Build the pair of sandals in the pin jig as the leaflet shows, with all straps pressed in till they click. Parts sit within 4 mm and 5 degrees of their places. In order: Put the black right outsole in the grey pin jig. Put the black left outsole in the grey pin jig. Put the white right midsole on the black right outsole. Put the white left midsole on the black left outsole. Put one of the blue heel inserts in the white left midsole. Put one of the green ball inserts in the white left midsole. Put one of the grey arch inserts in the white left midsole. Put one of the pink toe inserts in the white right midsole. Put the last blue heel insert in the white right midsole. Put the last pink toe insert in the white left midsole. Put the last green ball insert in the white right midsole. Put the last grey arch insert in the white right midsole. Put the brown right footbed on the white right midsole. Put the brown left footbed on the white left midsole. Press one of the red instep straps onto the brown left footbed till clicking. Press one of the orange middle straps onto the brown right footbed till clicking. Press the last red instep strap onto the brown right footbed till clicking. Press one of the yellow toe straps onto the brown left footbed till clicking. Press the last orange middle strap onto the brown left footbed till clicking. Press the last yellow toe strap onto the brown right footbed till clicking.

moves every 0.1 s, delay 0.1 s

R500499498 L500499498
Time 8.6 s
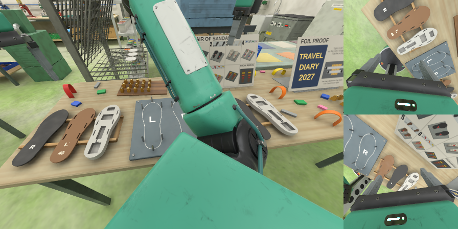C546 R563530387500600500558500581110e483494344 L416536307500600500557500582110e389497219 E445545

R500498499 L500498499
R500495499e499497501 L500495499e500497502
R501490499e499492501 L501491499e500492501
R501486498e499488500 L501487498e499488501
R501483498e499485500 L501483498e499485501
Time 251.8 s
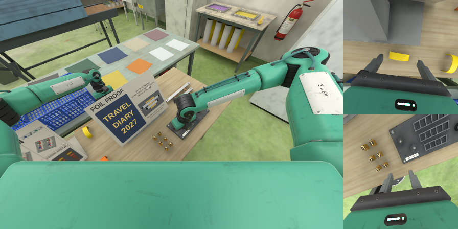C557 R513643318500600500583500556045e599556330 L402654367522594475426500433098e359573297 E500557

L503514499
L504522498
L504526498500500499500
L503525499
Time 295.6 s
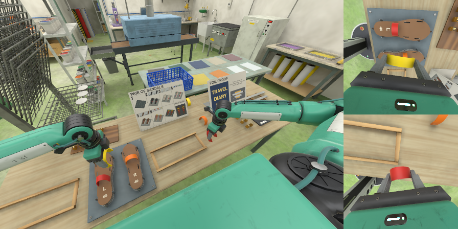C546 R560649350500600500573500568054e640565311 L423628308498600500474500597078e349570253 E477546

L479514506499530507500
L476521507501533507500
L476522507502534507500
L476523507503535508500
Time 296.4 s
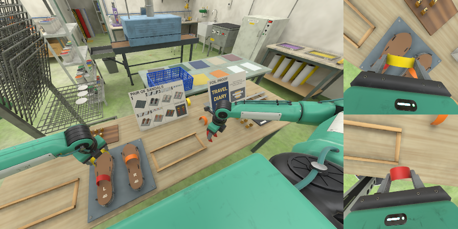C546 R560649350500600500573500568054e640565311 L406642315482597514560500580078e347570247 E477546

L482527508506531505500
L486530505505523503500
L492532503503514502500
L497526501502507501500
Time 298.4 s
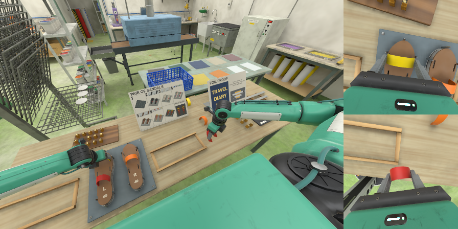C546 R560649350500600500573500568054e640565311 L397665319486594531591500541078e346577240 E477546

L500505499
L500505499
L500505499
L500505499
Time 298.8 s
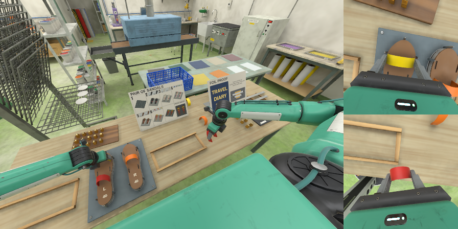C546 R560649350500600500573500568054e640565311 L397668319486594531591500541078e346579240 E477546

L500505499
L500505498
L500507498
L500510498
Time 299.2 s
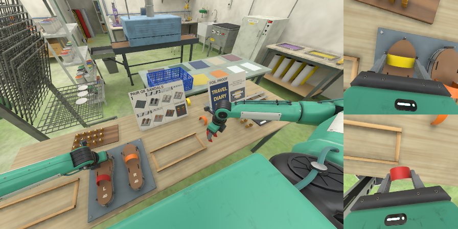C546 R560649350500600500573500568054e640565311 L397669320485594532591500542078e346580241 E477546

L500512498
L500514498
L500517498499500499500
L499500500500500500500
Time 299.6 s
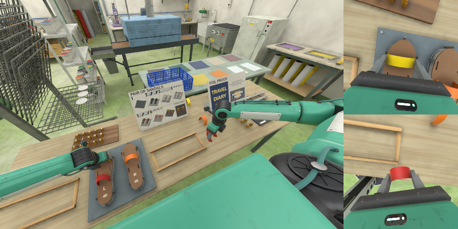C546 R559649350500600500573500568054e639565312 L397669320485594532591500542078e346580241 E477546

L499500499
hold
L500500499500500500500
hold
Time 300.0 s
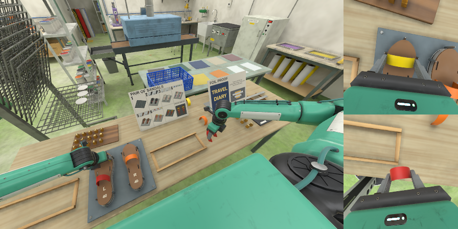C546 R560649350500600500573500568054e640565311 L397669319485594532591500541078e346580240 E477546

hold
L500500498500500499511
hold
hold
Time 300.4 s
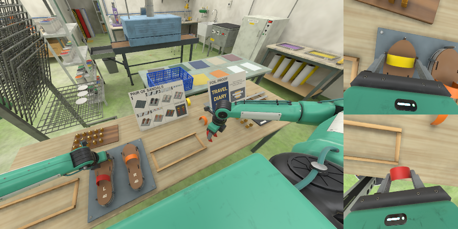C546 R560649350500600500573500568054e640565311 L397669319486594531591500541089e346580240 E477546

hold
R500497499 L500496499
R499488498 L500487499
R494480496501500501500 L499477499
R481479492502501502500 L495469497498500500500
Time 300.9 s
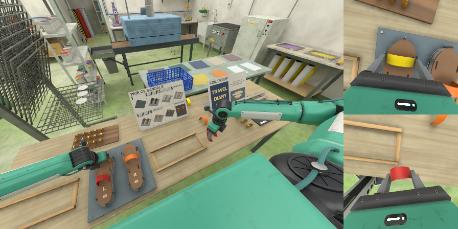C546 R560647350500600500573500568054e640564311 L397667319486594531591500541089e346579240 E477546

R465482487504503503500 L487467494495500498516
R450490482506504504500 L471474489491500496500
R440497479507504506500 L458483484487500494500
R436502477507505506500e464522541 L451490481485500493500
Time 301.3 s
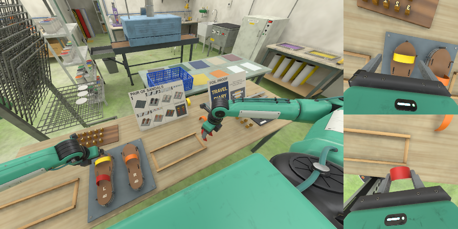C546 R546640345496600506576499565054e636567316 L391655317488596525591500541105e343571234 E477546

R437504477507505506500 L453497481485500493500
R437506477507505506500 L460506484487500494500
R438507477507505506500 L473513488491500496500
R438507478508505506500 L486514493495500498500
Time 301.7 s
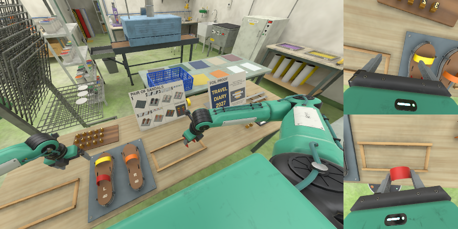C546 R520642336488598516580499560054e619578333 L373654310498600505591500541105e341567226 E477546

R438507478508504506500e430536529 L495511497
R438507477508504506500e425534524 L499506499
R439506478508505505500e423533516 Le501498504
R438506477508505505500e420533508
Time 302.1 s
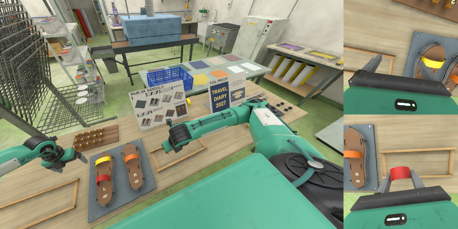C546 R494645327482594528584500554054e590593346 L369659308500600500591500541105e341569226 E477546

R439506478509505505500e422529501
R440508478509505505500e424526494
R440510478508504505500e427523488
R444514479507504505500e435520483
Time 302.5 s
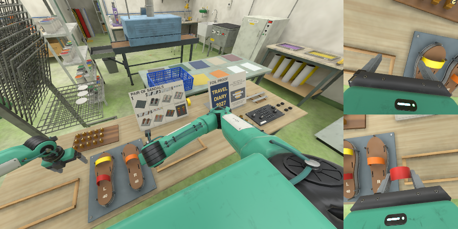C546 R468648318479589541588499547054e557606347 L369659308500600500591500541105e342568226 E477546

R452518482507503504500e446517481
R466523487505502503500e465514483
R481525492503501502500e482512487
R493522497e495508492
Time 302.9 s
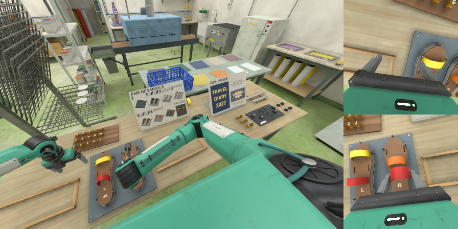C546 R447656311477583551590499543054e534613340 L369659309500600500591500541105e342568226 E477546

R500516499
hold
hold
hold
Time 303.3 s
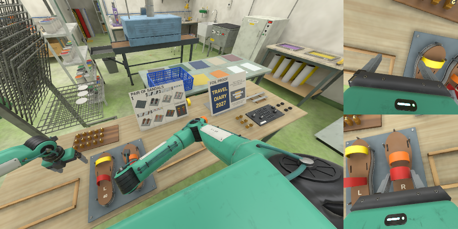C546 R445663310476582552591500542054e533616337 L369659308500600500591500541105e342568226 E477546

hold
hold
L503499500
R502500499
hold
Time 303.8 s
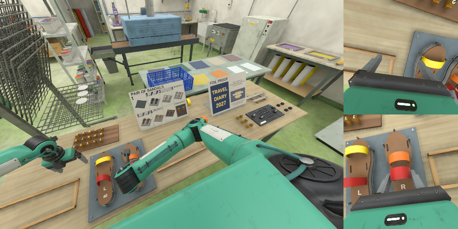C546 R445663310476582552591500542054e533616337 L369659309500600500591500541105e342568227 E477546

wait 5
R501499500
R500501500500501500500
R500502500
R501502500
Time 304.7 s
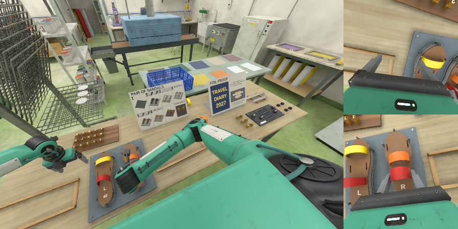C546 R445663310476582552591500542054e533617337 L369659309500600500591500541105e342568227 E477546

R501502500
R501504500
R501505499
R502505499
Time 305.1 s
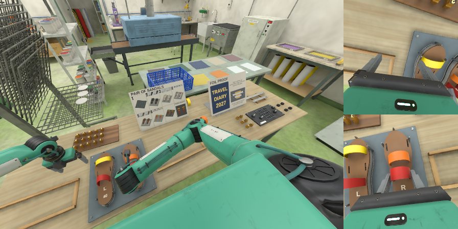C546 R445665310477582552591500542054e533617337 L369659309500600500591500541105e342568227 E477546

R502505500
R501505500
R501504500
R501504499
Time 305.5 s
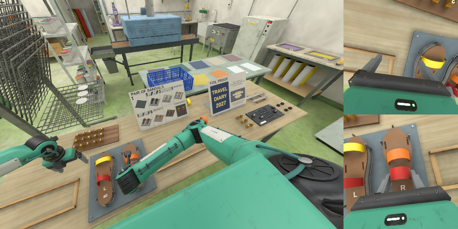C546 R445667310477582552591500542054e533618336 L369659309500600500591500541105e342568227 E477546

R501505500
R501507500
R501509500 L501499500
R501511500
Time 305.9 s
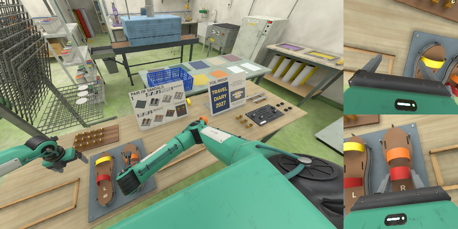C546 R445668310476582552591500542054e533619336 L369659309500600500591500541105e342568227 E477546

R501513500e500502499
R500500500500500500500
R501500500499500500500
hold
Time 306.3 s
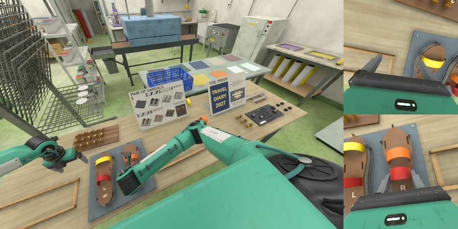C546 R444668310476581553591500542054e533619336 L369659309500600500591500541105e341568227 E477546

hold
hold
hold
R501500500500500500511
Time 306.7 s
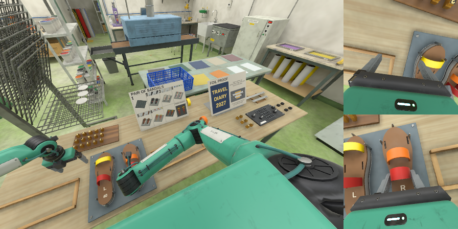C546 R445668310476582553591500542054e533619336 L369659309500600500591500541105e342568227 E477546

R501500500499500499500
hold
hold
hold
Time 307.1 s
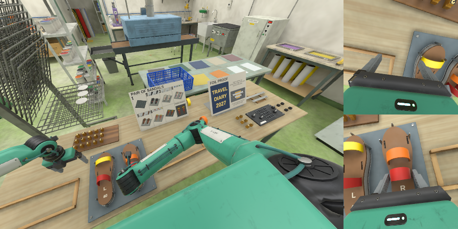C546 R445669310477582552591500542065e533619336 L369659309500600500591500541105e342568227 E477546

R501492499
R501482500
R501470500
R501462500500500500521
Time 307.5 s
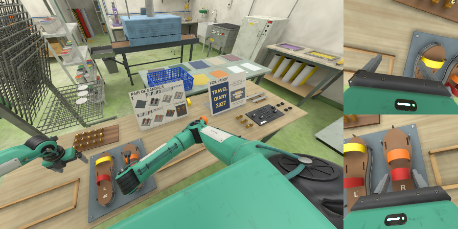C546 R445665310477582552591500542065e533618336 L369659309500600500591500541105e342568227 E477546

R507462504499502500500
R516469511498506500500e508488510
R529478521497510499500e522490512
R541485530495513498500e537494511
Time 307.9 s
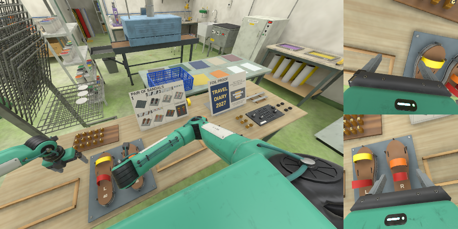C546 R448651312479583551592500538086e534614340 L369659309500600500591500541105e342568227 E477546

R549492536494516498500e548496510
R551496538494517498500e552495508
R550499537494517499500e553496504
R550501537493517499500e554494502
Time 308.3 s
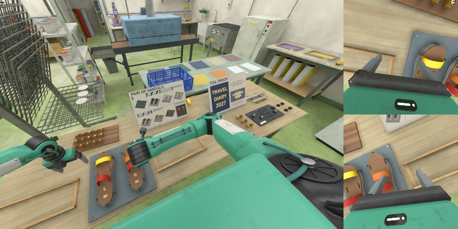C546 R466647326491588547598500518086e552611344 L369659309500600500591500541105e342568227 E477546

R550501537493517499500e553491500
R551501538493517500500e554489497
R550501537493517501500e552488494
R550501536493517501500e549487492
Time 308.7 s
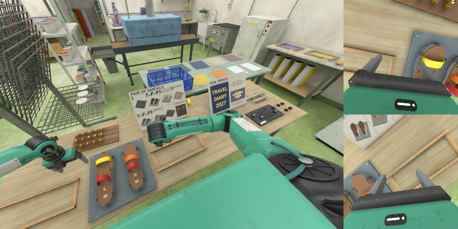C546 R487647343503592538600500493086e575608343 L369659309500600500591500541105e342568226 E477546

R550501537494517501500e547485491
R550501537494517502500
R549501537494517502500
R548500537494516503500
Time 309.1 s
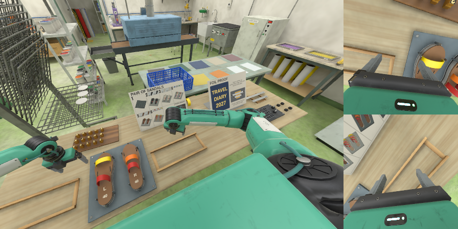C546 R507648358509596527595500468086e596602339 L369659308500600500591500541105e341568226 E477546

R548500537494516503500
R549500537494517503500e528483489
R548501537494517504500e524484490
R546500536495517504500e520487491
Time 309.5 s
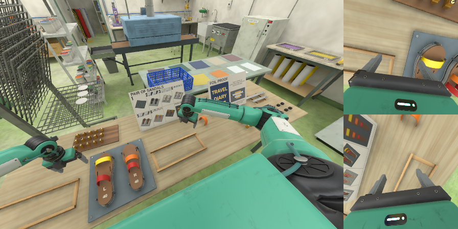C546 R528649374510598516584500446086e610595334 L369659309500600500591500541105e341568226 E477546

R546501536495517505500e516490492
R547502537495517505500e513491493
R545506535496516505500
R542510533497515505500
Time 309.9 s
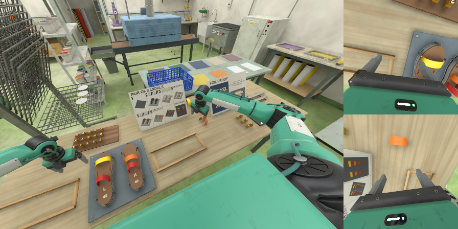C546 R547650390506600505568500427086e618590330 L369659309500600500591500541105e341568226 E477546

R533517527497512504500
R523522519498508502500
R511522508500504501500
R504518502
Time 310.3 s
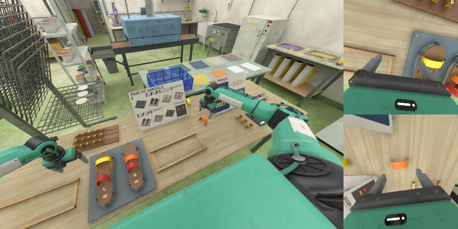C546 R561657402500600500554500416086e618591329 L369659308500600500591500541105e341568226 E477546

R501511499
hold
hold
hold
